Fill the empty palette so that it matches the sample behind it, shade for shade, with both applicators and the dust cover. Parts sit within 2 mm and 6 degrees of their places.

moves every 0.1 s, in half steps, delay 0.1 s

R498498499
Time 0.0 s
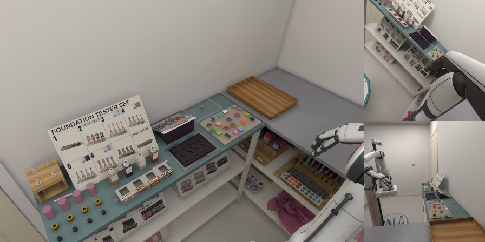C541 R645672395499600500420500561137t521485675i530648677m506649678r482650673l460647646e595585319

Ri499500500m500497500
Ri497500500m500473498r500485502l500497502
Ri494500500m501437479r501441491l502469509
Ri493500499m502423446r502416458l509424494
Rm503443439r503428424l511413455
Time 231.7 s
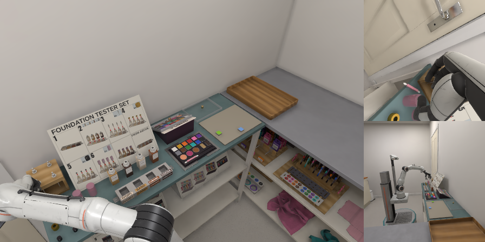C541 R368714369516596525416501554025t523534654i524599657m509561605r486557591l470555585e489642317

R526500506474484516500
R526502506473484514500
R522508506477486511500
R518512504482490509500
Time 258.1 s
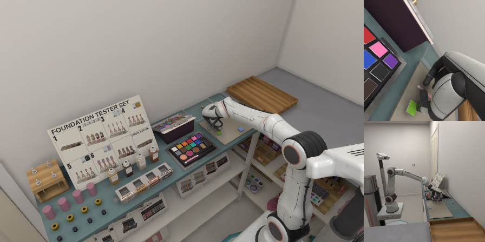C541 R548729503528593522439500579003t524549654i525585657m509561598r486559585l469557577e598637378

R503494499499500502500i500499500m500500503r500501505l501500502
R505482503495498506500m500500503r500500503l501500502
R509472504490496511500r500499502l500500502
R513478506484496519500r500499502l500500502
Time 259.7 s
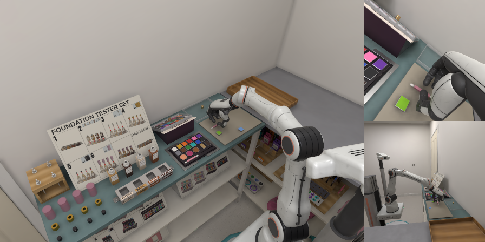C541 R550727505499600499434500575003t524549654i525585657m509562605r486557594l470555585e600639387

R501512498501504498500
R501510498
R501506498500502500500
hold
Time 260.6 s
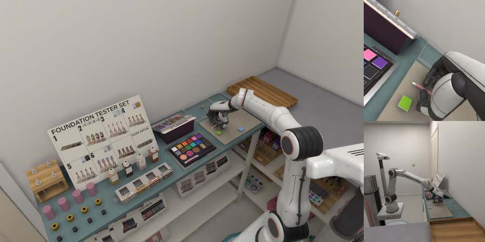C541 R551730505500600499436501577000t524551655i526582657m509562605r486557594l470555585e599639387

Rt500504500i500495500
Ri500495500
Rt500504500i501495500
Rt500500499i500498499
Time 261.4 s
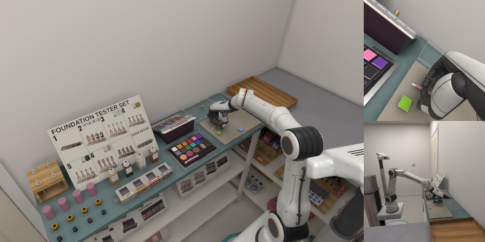C541 R551730505500600499436501577000t524554655i526577657m509561601r486557591l470555581e599639387

R495462482502500501500m500500495r500500496l501501496
R484452456505502503500r500500496
R473458427506506505500m500500496r500501496l500501497
R467470408506506505500m500500496r500501496l500501497
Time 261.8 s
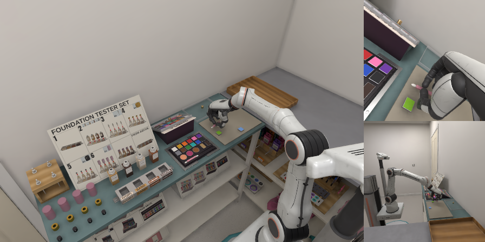C541 R547721497498600502438497578000t524554655i526577657m509561596r486557586l470557577e601636376

R466484401505506507500
R464496400507506508500m500500496r499501496l500501497
R465500403508506506500
R464508405506506505500m500501497r499501497l500501498
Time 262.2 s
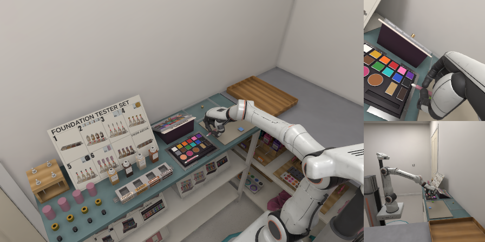C541 R540720478493599508442489581000t524554655i526577657m509561592r486558582l470558574e606635359

R465516407504504506500
R473526427504502506500m500502498r500502499l500501499
R484532455
R492524480499500502500
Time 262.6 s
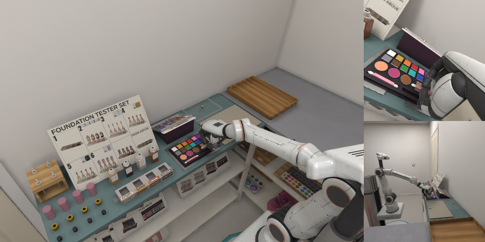C541 R534725460490599514445483582000t524554655i526577657m509563589r486560580l469559572e616637344

R496510494r499502499
hold
hold
hold
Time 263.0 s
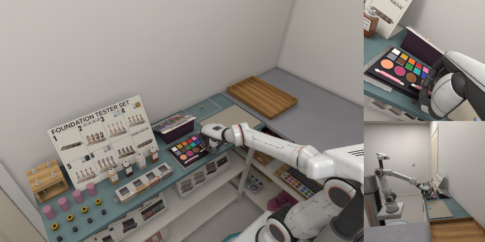C541 R533726459489599513445483582000t524554655i526577657m509564589r485561580l469559572e617637344

hold
hold
R499500502
hold
hold
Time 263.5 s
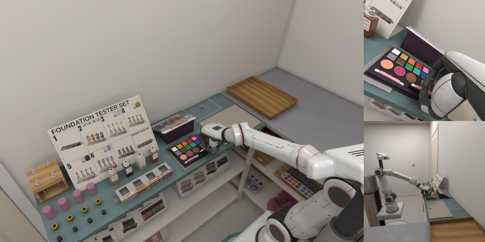C541 R533726460489599513445483582000t524554655i526577657m509564589r485561579l469559572e616637345

hold
R503502499498500504500
R504508500493500510500
R504512500491500513500
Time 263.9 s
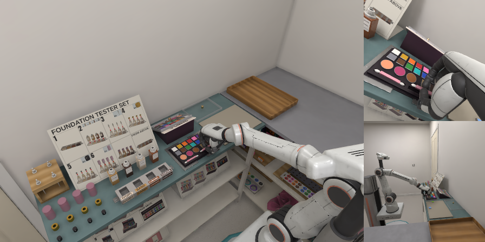C541 R533727459486598511446483582000t524554655i526577657m509564589r485561579l469559572e616637345

R504508502493500510500
R502504501
hold
R501502498
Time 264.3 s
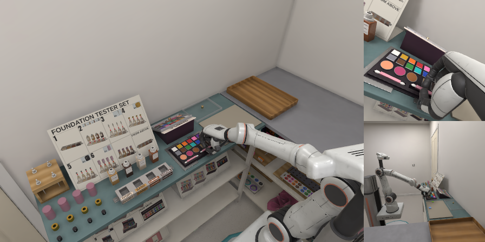C541 R533728459482598508446484583000t524554655i526577657m509564589r485561579l469559572e614637345

R502502496
R504502495
R504502495
R504502495
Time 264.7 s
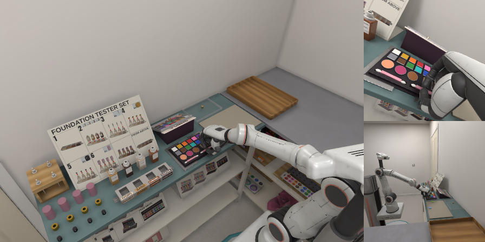C541 R534729459482598508446484583000t524554655i526577657m509564589r485561579l469559572e615637345

R502502496
R502504496
hold
R504502497
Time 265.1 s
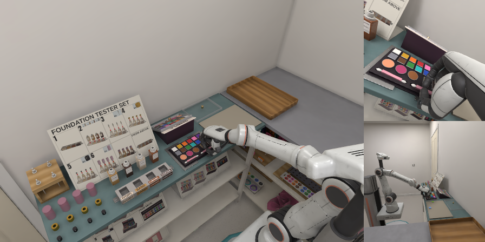C541 R534729458482598508446483583000t524555654i526578657m509564589r485561579l469559572e615637344

R501502498
R500502500
hold
hold
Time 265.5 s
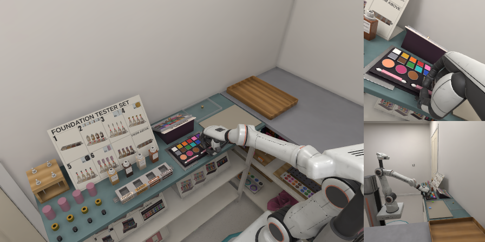C541 R534729458482598508446483583000t524555654i526578657m509564589r485561579l469559572e615637344

R500500500t502505498i501495497
Rt500501499i500499499
R501500498t500499500i500501500
Rt500498500i500502500
Rt500497500i500502500
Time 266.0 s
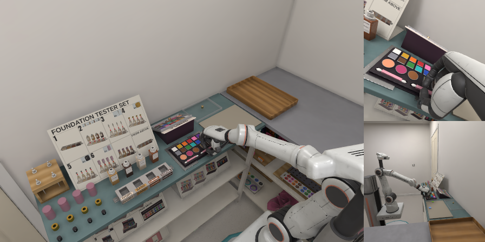C541 R534729458482598508446484583000t524555654i526578657m509564589r485561579l469559572e615637344

Rt500496500i500503500
Rt500496500i499505500m500499503r500499502l500499502
Rm500499508r501496505l501497504
Rm499500510r500497509l501497508
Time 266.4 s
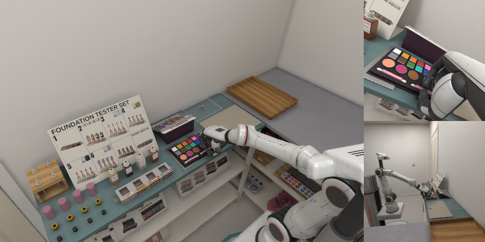C541 R534729458482598508446484583002t524550654i525583657m509563590r485560581l468559573e615637344

Rm499500509r500499505l501499505
R501492503i500499499m500500503r500500503l501499503
R502468510499498497500m500500503r500500503l501500502
R503450526497496492500m500500503
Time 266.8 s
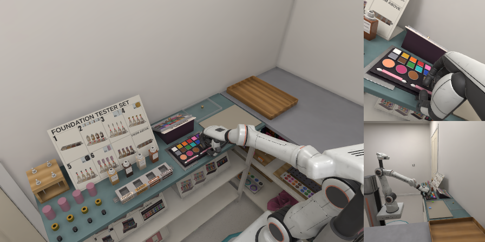C541 R534729458482598508446484583004t524549654i525585657m509562600r486558587l469557579e615637344

R506454561493494483500r500500503l500500502
R510470585489492477500m500500503r500500503l500500502
R509486582489492477500m500500503r500500503l500500503
R506496556494494484500m500500503
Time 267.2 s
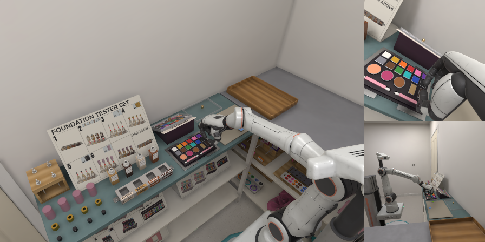C541 R535720470493600502441494581003t524549654i525584657m509562602r486558591l469556582e609635354

R503498526499496493500r500499502
R502498505l501499501
hold
hold
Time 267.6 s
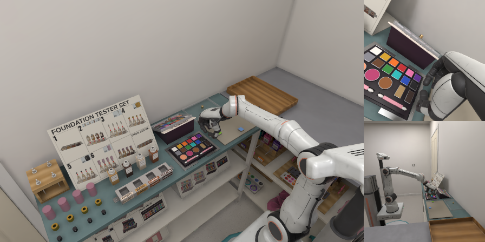C541 R537719477500600499438501579003t524549654i525584656m509562605r486557594l470556585e605635363

hold
R500480513t501499500i500501500
R498464530t500494500i499506500
R499462557t500494500
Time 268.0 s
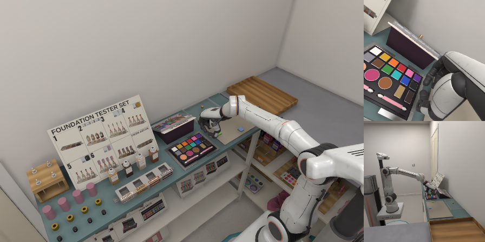C541 R536718478500600499438500579003t524549654i525585656m509562605r486557594l470555585e604635364

R498472581
R498480595
R496488598
R498494599
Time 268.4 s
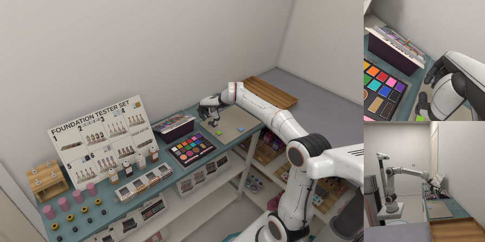C541 R535711497500600499438501579012t524543654i525590657m509562605r486557594l470555585e597638382

R496498598
R496500598
R497502597
R497508597
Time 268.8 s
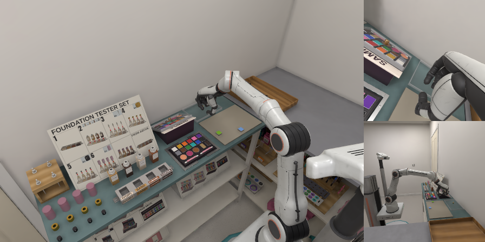C541 R534711519500600498438502579012t524543654i525590657m509562605r486557594l470555585e592646402

R498514595
R496526589
R497538579504502502500
R499542553
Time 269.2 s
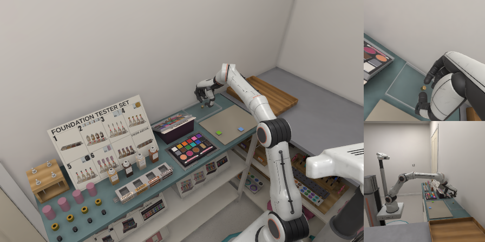C541 R533716539500600498438502579012t524543654i525590657m509562605r486557594l470555585e588660421

R500538527
R498520508
hold
hold
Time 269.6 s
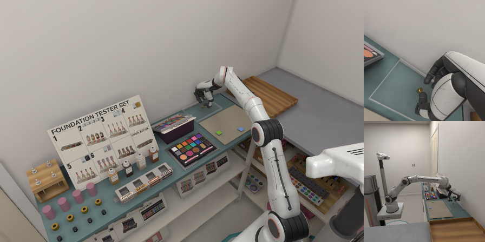C541 R533723545500600498439501579012t524543654i525590657m509562605r486557594l470555585e587663424

hold
hold
hold
R502496496
hold
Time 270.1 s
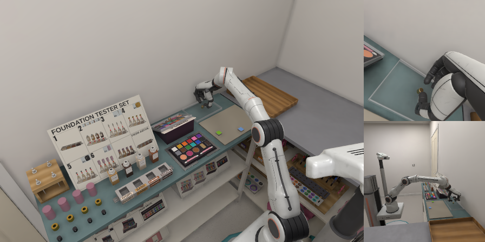C541 R533722545500600499439500579012t524543654i525590657m509562605r486557594l470555585e587662423

hold
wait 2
R499502497
R501506498
R500510500500498500500
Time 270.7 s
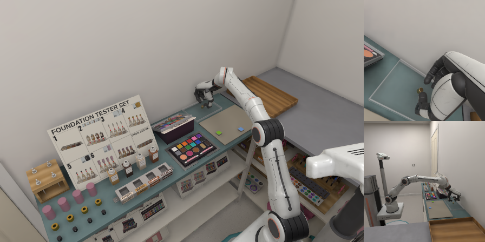C541 R533723545500600499439500579012t524543654i525590657m509562605r486557594l470555585e587662423

R500510500
R501510498
R501508498
R501510498
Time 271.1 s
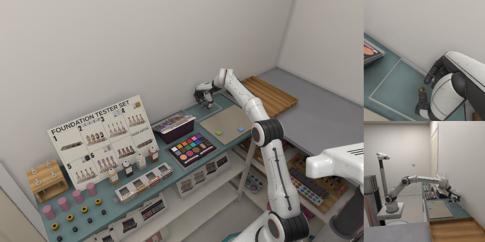C541 R533725545500600499438501579012t524543654i525590657m509562605r486557594l470555585e587663423

R501510498500498500500
R500510500
R502506501
R501504498
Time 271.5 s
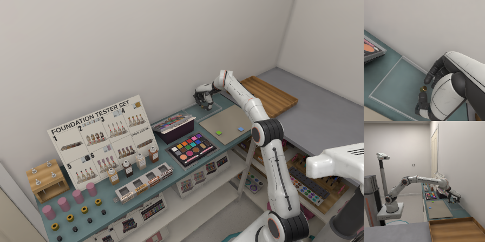C541 R533728545500600499437501578012t524543654i525590657m509562605r486557594l470555585e587663424

hold
hold
Rt500504500i500499500
Rt501508500i501495500
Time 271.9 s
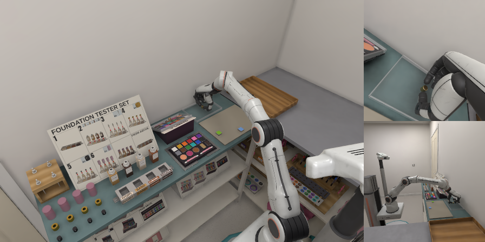C541 R533728545500600499438501578012t524543654i525590657m509562605r486557594l470555585e587663424

Rt501507500
Rt500503500i500495500
Rt500496500i500495500
Ri501495500
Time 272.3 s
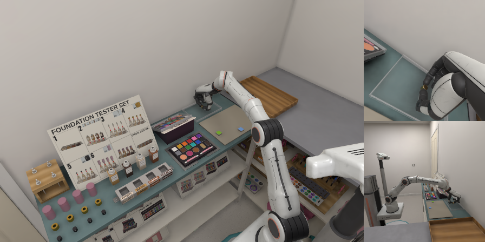C541 R533728545500600499438501578003t524549654i525585657m509562605r486557594l470555585e587663424

Ri501495500
Rt500502499i500498498r500501499
Rt500508498i500496497m500500497r500501497l500501497
Rt501514495i501490494m500499495r500500496l501500496
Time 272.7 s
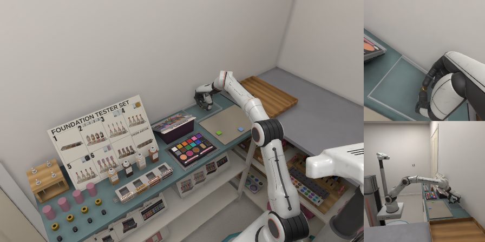C541 R533728545500600499438501578004t525546654i526581656m509562605r486557594l470555585e587663424

R501496498t501515495i502488495r500500496l501501496
R506480492m500500495r500500496l501501496
R514456480m500500495r500500496l501501496
R533446456i502488494r500501496
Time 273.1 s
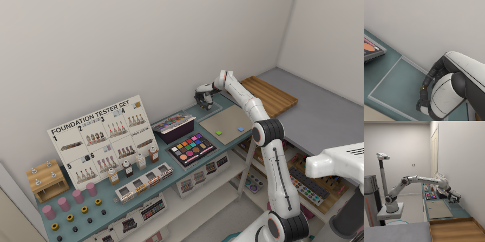C541 R534725543500600499438500578000t524550654i526580656m509562598r486557588l470557579e588661422

R553452432m500500496r500501496l500501497
R565468418m500500496r500501496l500501497
R568480411500500500500
R566490410t502512494m500501496r499501496l500501497
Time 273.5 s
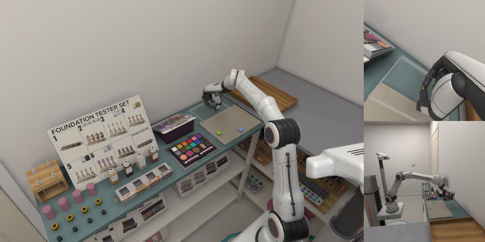C541 R547718527499600501438499578000t524550654i526580656m509561593r486558583l470558575e596646403

R566494410499500497500
R560496405
R549496399498500499500m500502498r500502499l500501499
R528498393498500499500
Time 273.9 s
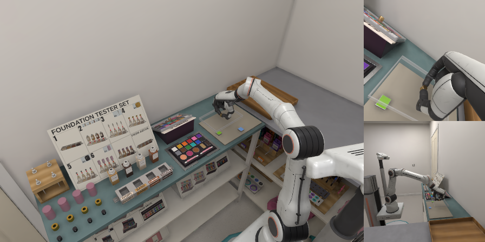C541 R558717510499600502438498578000t524551654i526580656m509563590r486559581l469559573e601639388

R502498392
R470498396r499502499
R444498406498500499500
R423498420
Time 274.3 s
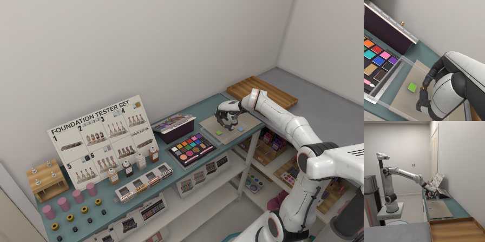C541 R555717485499600503439497579000t524551654i526580656m509564589r485561580l469560572e605635362

R410498434498500499500
R406500443
R402502445
R404504446
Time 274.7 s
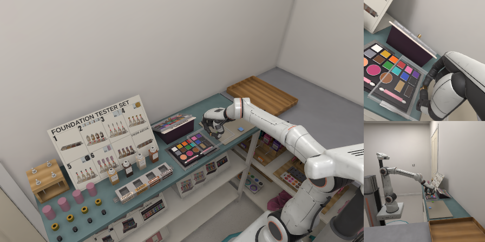C541 R535717472500600503439498579000t524551654i526580656m509564589r485561580l469560572e608635357

R404510446502498501500
R424518456
R446526469
R472520484498500504500
